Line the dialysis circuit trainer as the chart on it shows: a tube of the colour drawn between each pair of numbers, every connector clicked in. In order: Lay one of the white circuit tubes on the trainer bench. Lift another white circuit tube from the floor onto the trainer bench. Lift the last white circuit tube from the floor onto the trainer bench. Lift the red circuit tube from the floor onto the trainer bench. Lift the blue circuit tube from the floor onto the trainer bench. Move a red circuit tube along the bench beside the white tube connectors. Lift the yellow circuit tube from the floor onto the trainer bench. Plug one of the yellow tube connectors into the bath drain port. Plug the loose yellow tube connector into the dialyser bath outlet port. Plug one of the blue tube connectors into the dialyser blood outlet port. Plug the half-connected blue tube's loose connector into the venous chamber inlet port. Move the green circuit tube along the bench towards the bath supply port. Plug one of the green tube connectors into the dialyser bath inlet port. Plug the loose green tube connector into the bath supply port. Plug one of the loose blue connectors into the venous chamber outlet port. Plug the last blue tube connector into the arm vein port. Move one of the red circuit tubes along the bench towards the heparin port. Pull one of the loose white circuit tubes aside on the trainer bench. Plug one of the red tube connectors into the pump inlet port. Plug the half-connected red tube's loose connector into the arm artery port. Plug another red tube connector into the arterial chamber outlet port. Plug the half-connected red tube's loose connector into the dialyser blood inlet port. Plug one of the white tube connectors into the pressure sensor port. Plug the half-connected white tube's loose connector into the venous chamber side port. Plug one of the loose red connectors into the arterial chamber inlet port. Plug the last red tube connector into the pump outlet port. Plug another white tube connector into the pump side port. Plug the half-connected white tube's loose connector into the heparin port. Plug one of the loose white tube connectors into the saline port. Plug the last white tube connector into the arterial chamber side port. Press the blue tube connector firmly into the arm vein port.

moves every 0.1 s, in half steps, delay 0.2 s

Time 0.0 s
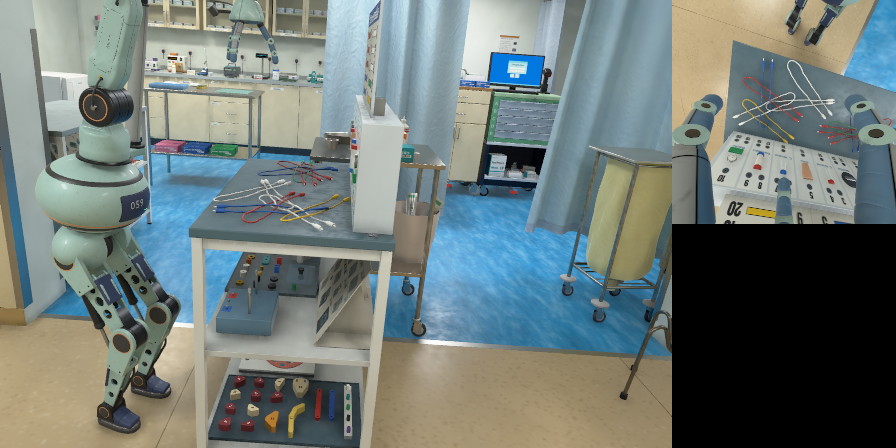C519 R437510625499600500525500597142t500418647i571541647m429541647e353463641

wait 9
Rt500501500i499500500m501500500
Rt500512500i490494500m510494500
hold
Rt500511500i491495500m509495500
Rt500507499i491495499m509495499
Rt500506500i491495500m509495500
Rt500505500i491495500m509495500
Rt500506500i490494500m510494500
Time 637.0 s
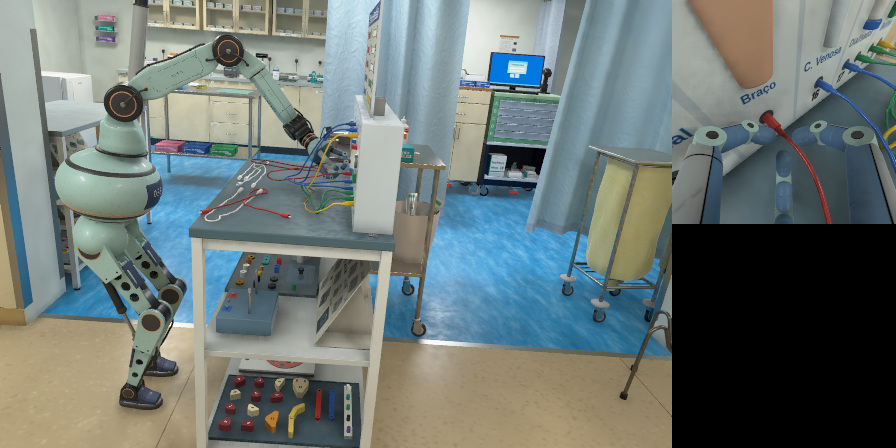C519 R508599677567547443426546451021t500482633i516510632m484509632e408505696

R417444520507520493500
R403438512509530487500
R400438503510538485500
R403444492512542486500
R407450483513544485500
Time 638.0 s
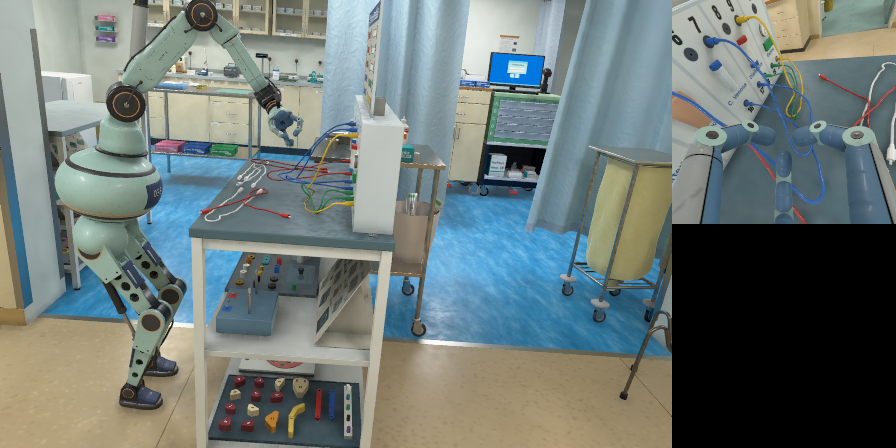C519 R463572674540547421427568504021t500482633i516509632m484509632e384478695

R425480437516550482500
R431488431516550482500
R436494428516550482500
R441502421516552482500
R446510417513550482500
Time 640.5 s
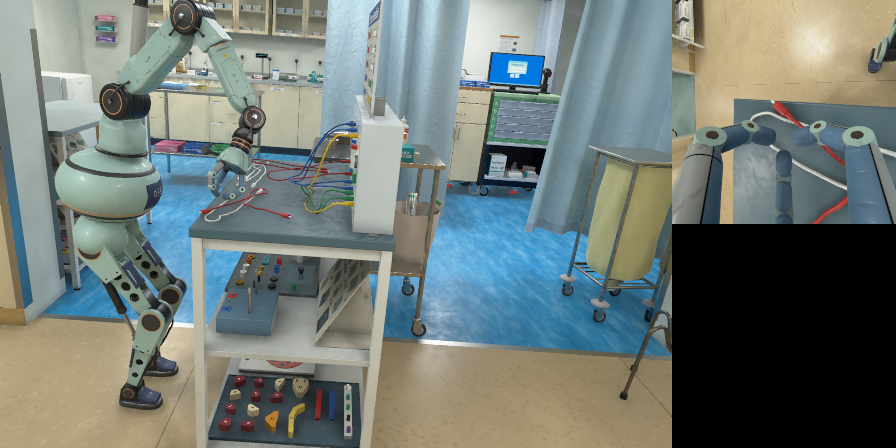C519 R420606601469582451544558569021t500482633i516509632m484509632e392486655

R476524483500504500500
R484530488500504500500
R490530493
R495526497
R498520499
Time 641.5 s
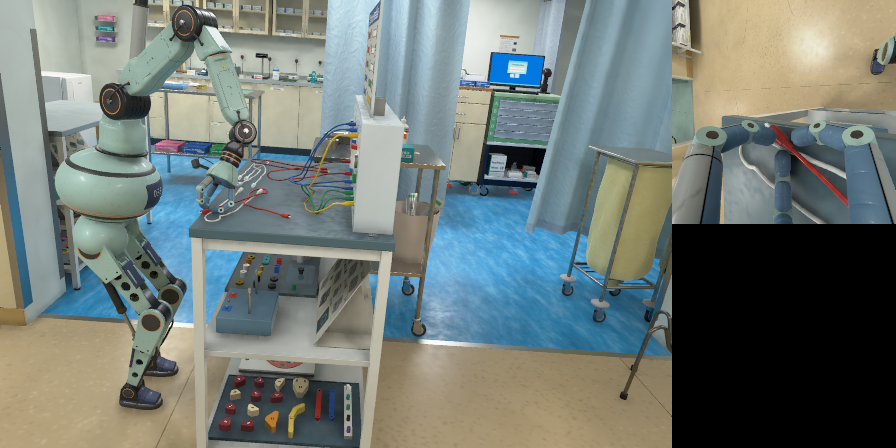C519 R414616597468582453546557568020t500482633i516508632m484507631e395490650

Rt500505500i496499501m504500502
hold
R500506500t500505499i496498500m504500501
Rt500500499i495498500m504499501
Ri495498500m504499501
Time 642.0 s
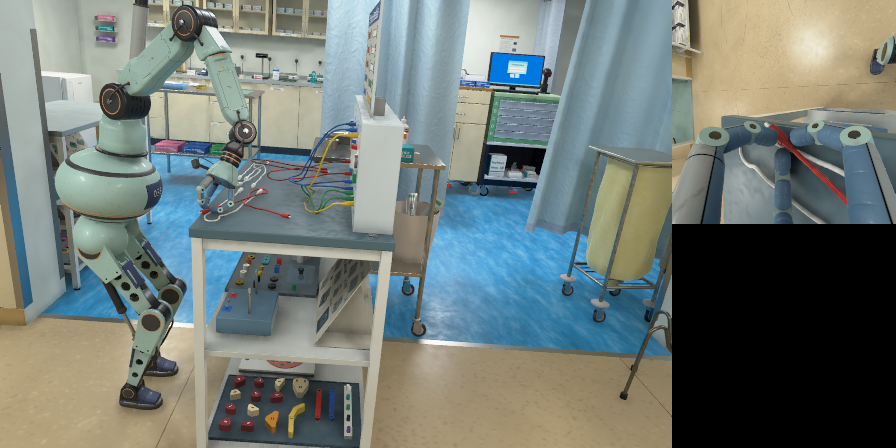C519 R414616597468582453546557568013t500485633i513507633m487506632e395490650

Rm504499501
Ri500501500m505499501
Ri498501499m501502500
Rt500504498i494498496m505499497
hold
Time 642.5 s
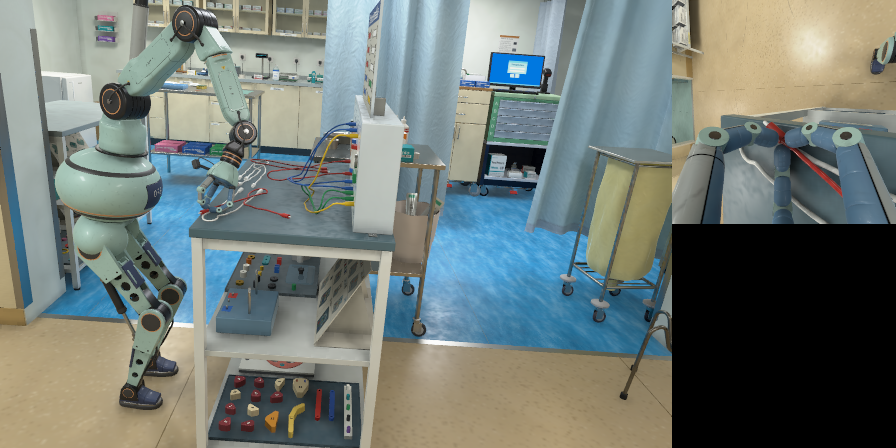C519 R415616597468582452546557568009t500485632i511504633m490503633e395490650

Rt500503499
Rt500503499m506499497
R500504500i493498496m506499496
Rt500503499i492497495m507498496
hold
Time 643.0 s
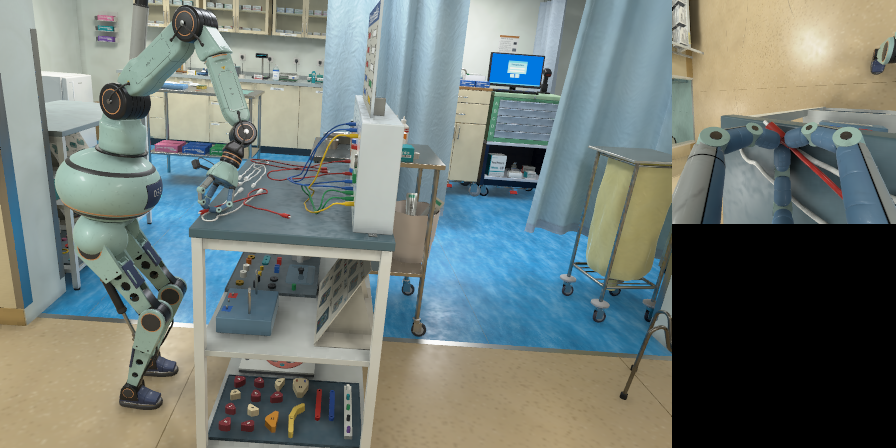C519 R415616597468582452546558568007t500487630i510504633m490503632e396491650

R500506500t500504499i491497494m509498495
R500504500t500504499i490496493m509497494
R500498500
R500490500t500505499i489496492m511497493
R502478501t500505498i488495491m512496492
R503470502t500502500i490497494m510497494
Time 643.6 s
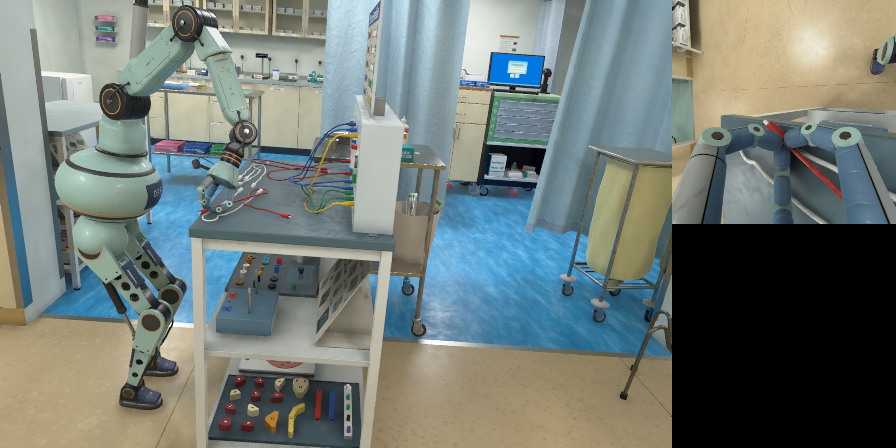C519 R415615597468582452546558568003t500491629i509503632m490502632e395490650

R505464506
R509462509i489497493
R509468511t500502500m511497493
R507476510
R504486505
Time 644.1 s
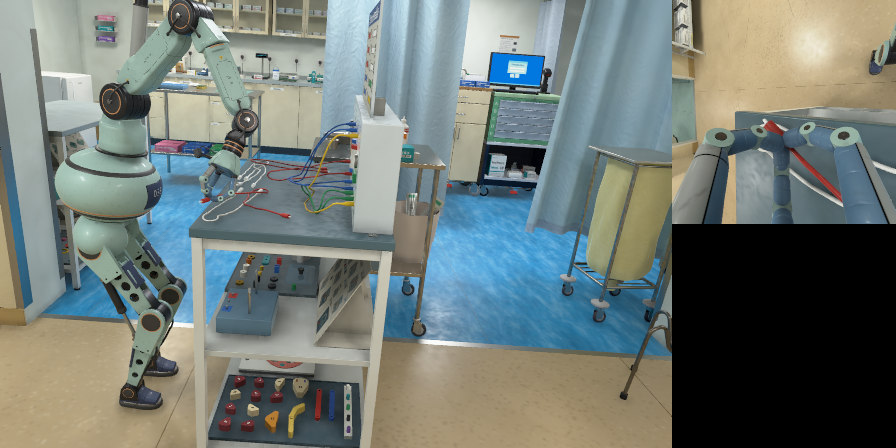C519 R416607599468582452546557568003t500491629i509502633m491502633e392486653

hold
hold
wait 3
R503502500
hold
hold
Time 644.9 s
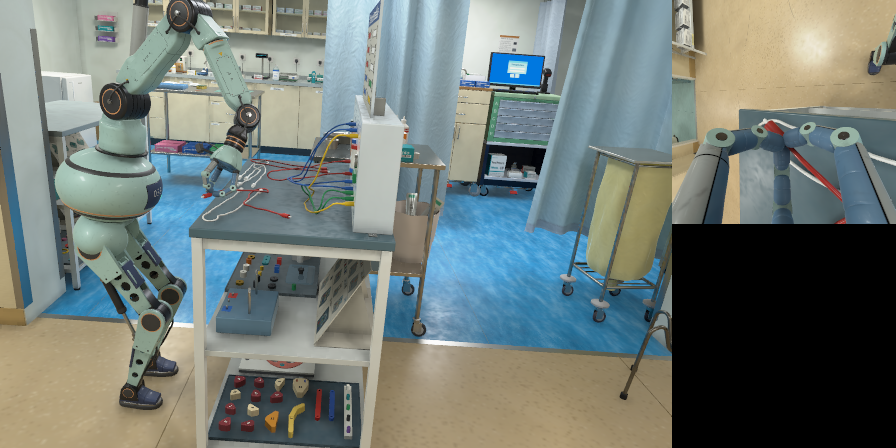C519 R417605599467582452546558568003t500492629i509503633m491502633e391484654

hold
R500486500
R499468502
R501450506499498502500
R502434511499494504500
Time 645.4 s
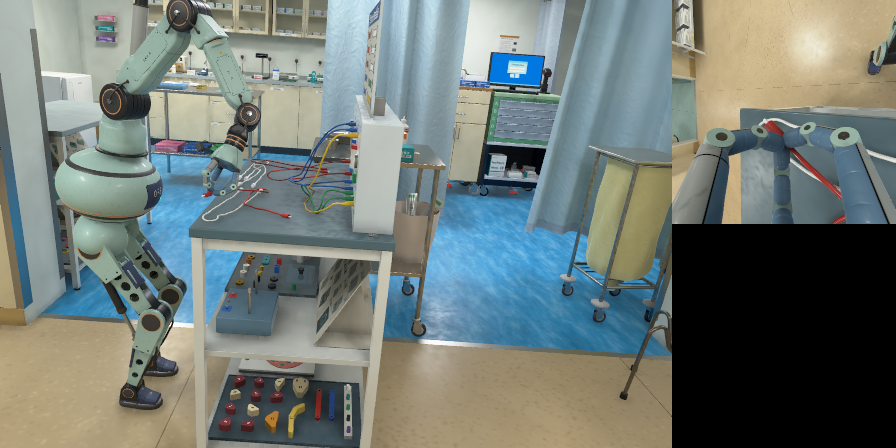C519 R417603599468582452546558568003t500492629i509503633m491502633e390484654

R504418522498486506500
R504406532496480509500t500502499i488496492m512496492
R506402546494476513500t500503499i487495491m513495491
R508406557494474513500t500504498i485494490m514495490
R509414567492472514500t500505498i485494489m515494489
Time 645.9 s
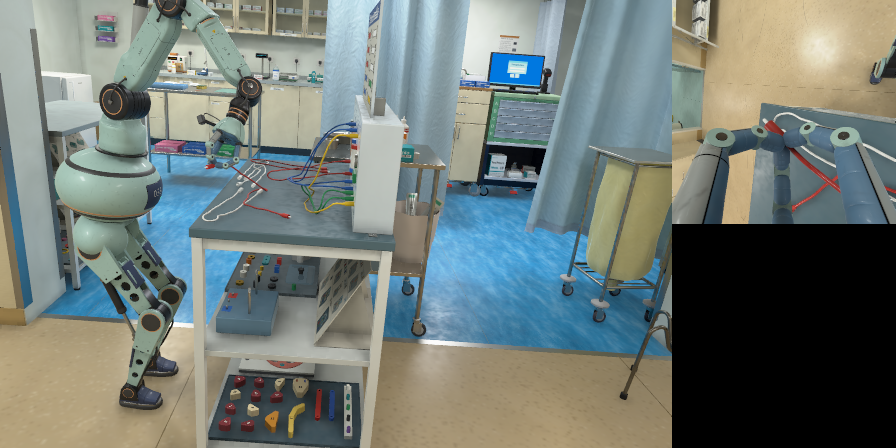C519 R418579607470578445532562571002t500492629i509503633m491502633e377472664

R510420576494468515500
R514432584493466517500i485494488
R518442589493466517500t500505497i484494488
R520454593491466516500
R519464597491464516500
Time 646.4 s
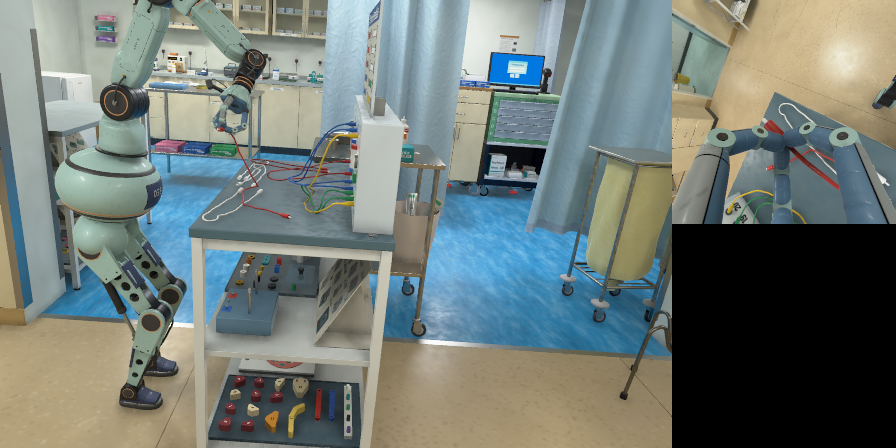C519 R422558627479570432501570572002t500492629i509502634m491502634e364465675

R521476598492464519500
R523486599492464519500
R528498598492462519500
R530506600492460519500
R532516596493462517500
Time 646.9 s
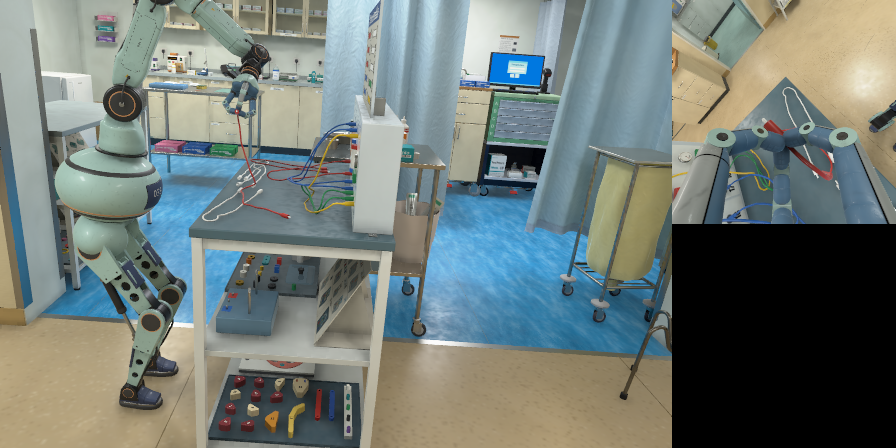C519 R428552654494562421466573560002t500492629i509502634m491502634e363465682

R534524590493462517500
R539532587492462519500
R543540585492460519500
R545546578493462517500
R548550574493462517500
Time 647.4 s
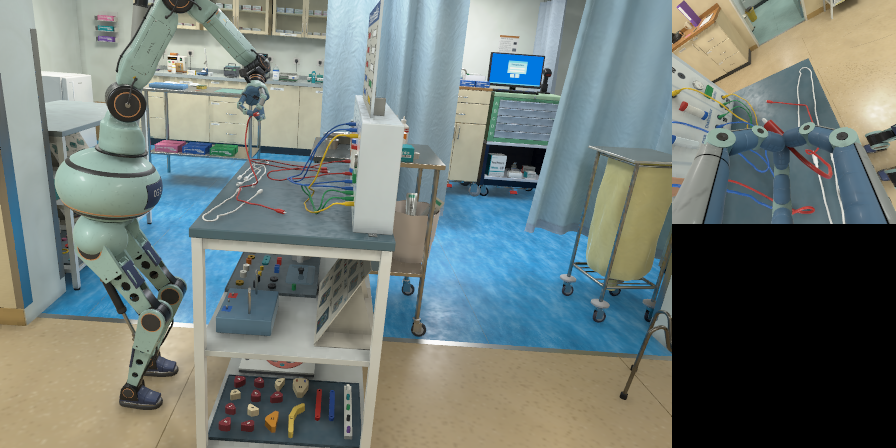C519 R438558678513555418436568535002t500492629i509502634m491502634e372470693

R554556565493462517500
R560560560493460517500
R566562552494460515500
R572564544494462515500
R579562534492464514500
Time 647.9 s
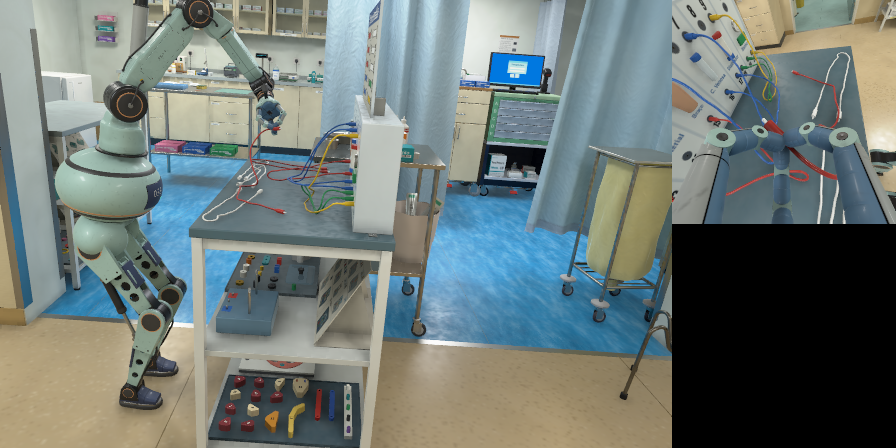C519 R454573696533553422418558504002t500492629i509502634m491502634e383481706

R586562527492464514500
R592558519495464514500
R597552512495466514500
R601544503495470511500
R604538498495472511500
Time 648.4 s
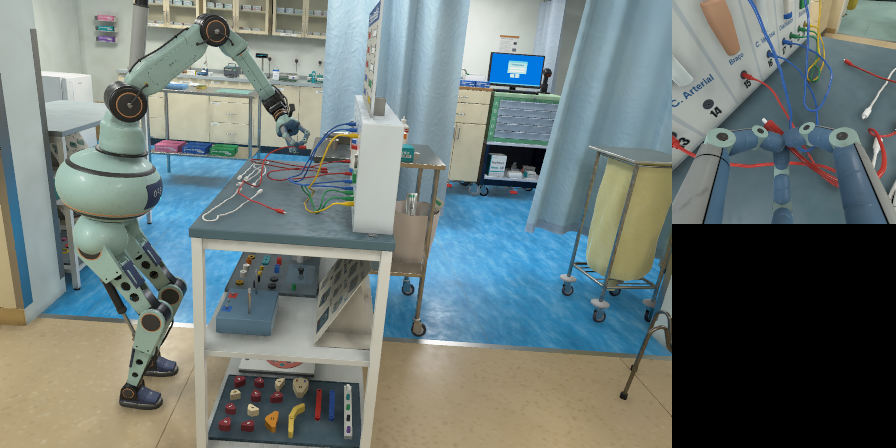C519 R475587703547553430414546477002t500492629i509502634m491502634e393492711

R602528494496474509500
R592518492498480506500
R576510493498486503500
R561504494499492502500
R545502495
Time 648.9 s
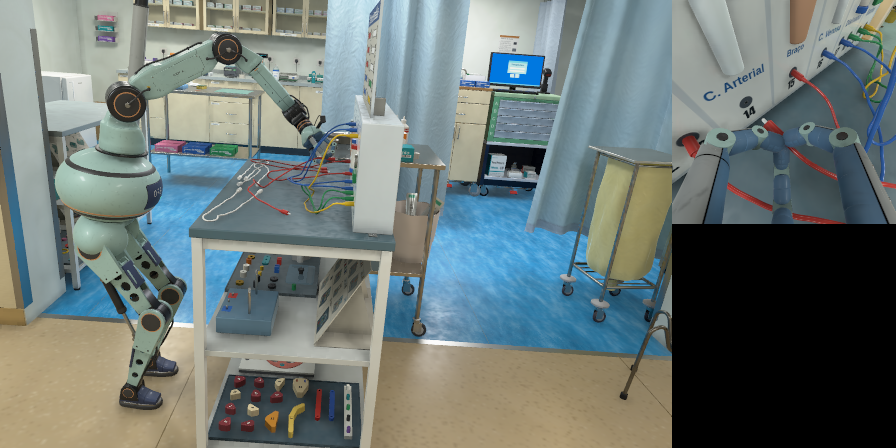C519 R502596704556555439417536457002t500492629i509502634m491502634e405508710

R528500495501498498500
R512500496t500504499i486495490m514495490
R504500498t500503499i488496491m512496491
hold
hold
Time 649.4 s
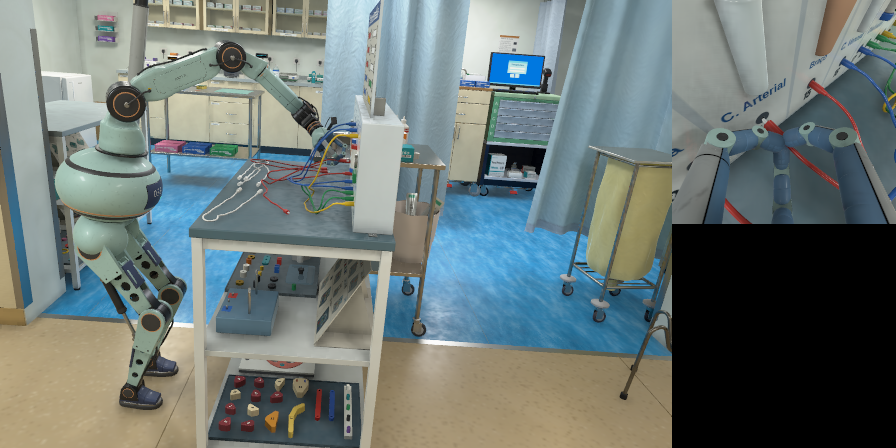C519 R509596703558555440418536455002t500492630i509503634m491502634e408512709

hold
R500504500
R501506498
R504510498499502502500
R504512498500502503500
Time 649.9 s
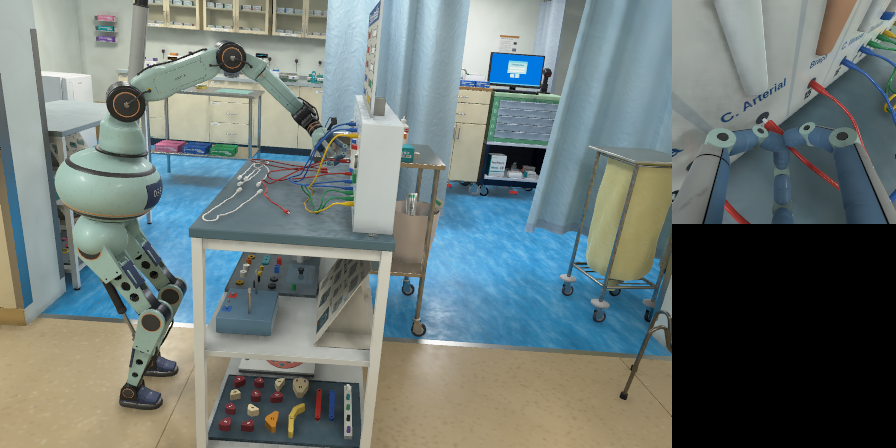C519 R509597703558555440418536455002t500492630i509503634m491502634e408513709

R504514498500504503500
R505512496499504504500
R508512496499504504500
R511508498
R512504501
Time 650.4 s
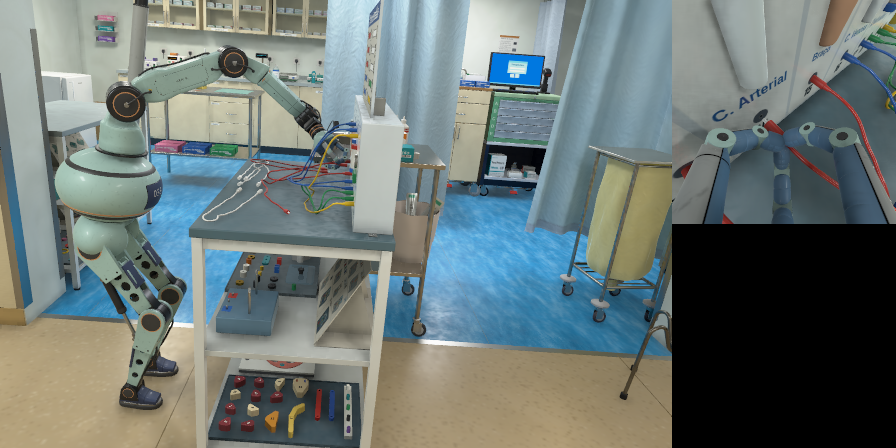C519 R510600702554557438416534458002t500492630i509503634m491502634e410516709

R510500500
R508500499
R508500499t500504498i486494490m514495490
Ri485494489m515494489
Rt500505497i484493487m516493487
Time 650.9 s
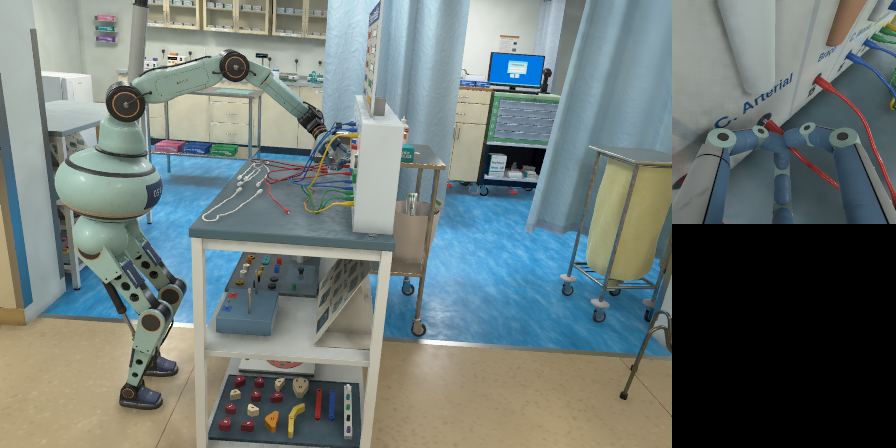C519 R512600702553557438416533458002t500493629i509503634m491503634e411520709

hold
hold
R507502500500496493500
R512502501499490484500
R514502500500488483500
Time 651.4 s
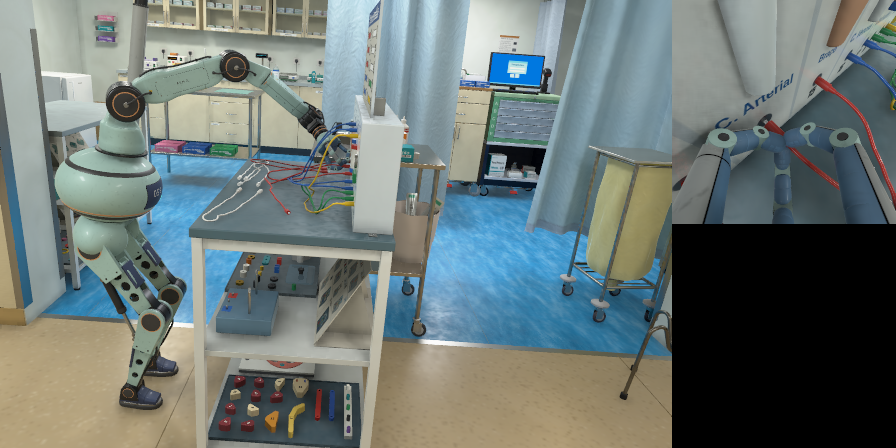C519 R513600702554557438416534458001t500493629i509504634m491503634e411520709

R516500499502488487500
R517500500501488491500
R517502500500490493500
R512502501
hold
